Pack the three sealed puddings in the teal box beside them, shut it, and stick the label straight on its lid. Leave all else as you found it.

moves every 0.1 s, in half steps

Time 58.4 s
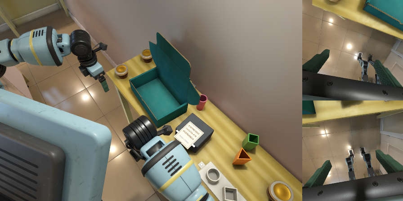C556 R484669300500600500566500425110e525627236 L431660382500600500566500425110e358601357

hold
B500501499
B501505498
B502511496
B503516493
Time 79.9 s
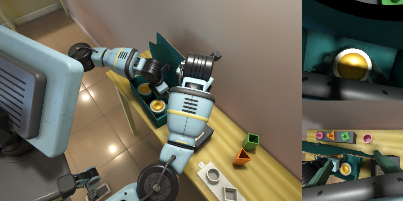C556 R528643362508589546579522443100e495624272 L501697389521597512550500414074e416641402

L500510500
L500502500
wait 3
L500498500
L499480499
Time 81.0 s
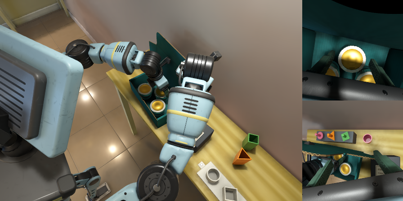C556 R528643362508589546579522443100e495624272 L501684389521597512550499413085e415635402

L479416536496512493500e462464527
L474422549493516490500
L472424553493518490500
L471426554493518490500
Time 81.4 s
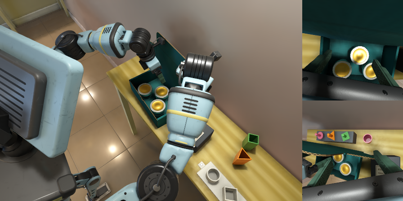C556 R528643362508589546579522443100e495624272 L496666399529595505540493408100e405629409

L471426554492518488500
L472426556492518488500
L474428557492518488500e467482514
L483442564492520488500e480486508
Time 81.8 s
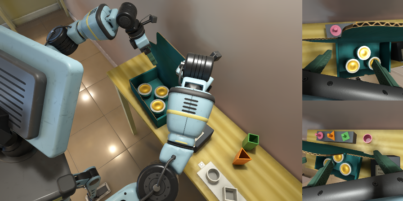C556 R528643362508589546579522443100e495624272 L489650411538592495525484405100e397625414

L497456571493522487500e497492500
L510480564493516490500
L518496546496510493500
L513504523499506496500
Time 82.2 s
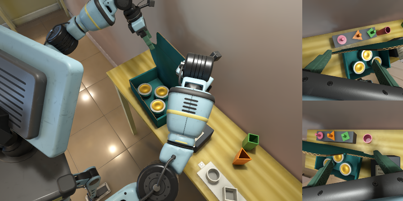C556 R528643362508589546579522443100e495624272 L491644424544589485512478403100e399625412

hold
hold
hold
R501518510 L511518498
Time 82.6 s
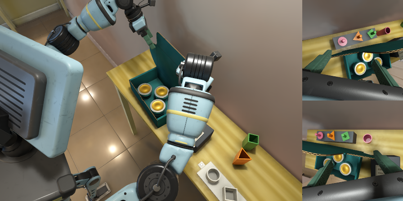C556 R528643362508589546579522443100e495624272 L491644425544588485511478403100e399625412

R504538519 L523536495501500501500
R505546523 L524544494
R505540520500502500500 L519540494499496501500
R498526513500516500500 L509526495500484500500
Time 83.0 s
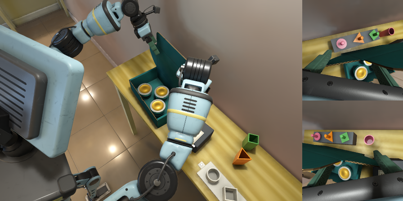C556 R529652367508589546579522442100e495628275 L496652424544589485512478403100e402629411

R494510500500530500500 L499512496500470500500
R490502493500536500500 L490502495500464500500
R488500492500538500500 L488500492500464500500e470494514
R486500494500538500500 L488500490501462499500e473486512
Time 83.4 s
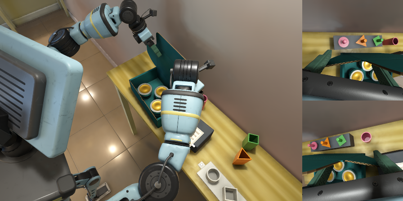C556 R527653366519589542562522425100e496628272 L494654423546589496535478409100e397629414

R486500497500538500488 L489500488501462499488
R482502498500536500500 L489502485500464500500
R481498504500530500460 L494498484499470501460
R479506501486516502460 L491506484502486514460
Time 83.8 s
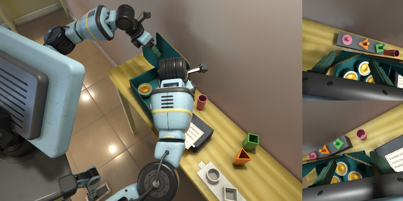C556 R524653365530589535540522411076e495627273 L492654420545589509558479421075e394627415

R478510496473500506460 L487510482507500526460
R478512493469492507460 L482512484509506530460
R476512492470492509460 L481512482509508530460
R476508495479494506468 L484508482505506523468
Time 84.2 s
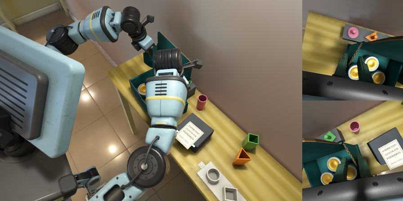C556 R519656363525595516541504409018e488624282 L488656417527595514559496419017e399624411

R479504498487496504500 L488504484502504514500
R487500498
L496502493
hold
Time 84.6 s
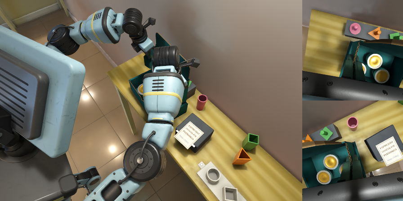C556 R517656363525596511542500409002e487624284 L487657415522596516558500419002e400623411

hold
R486504497503498497500 L492504491502500496500
R482508492506500489500 L486508488506500489500
R476512489511498482500 L481514485511500482500
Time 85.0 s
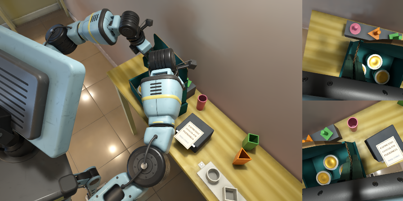C556 R516657362530594514541500409002e490624280 L485658414527594519559499419002e396624413

R472516488514498479500 L478518485515500478500
R472520488514498476500 L477520484515502475500e444512527
R474522489514498476500 L478522485514502476500e448514523
R474524489514498476500 L479526486514502476500e453516519
